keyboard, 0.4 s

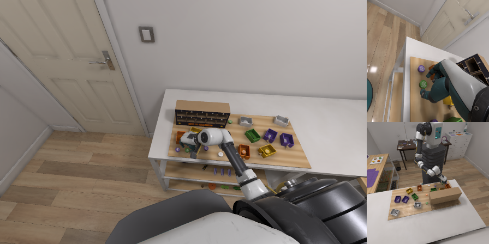R 19 704 373, 0 100 0, -81 0 58, 23, tips 15 21 124, 15 74 125, 6 44 74, -10 41 66, -22 39 59. Base. Camera 745, 0 78 62, 100 0 0

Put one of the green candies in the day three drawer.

> f13 w1
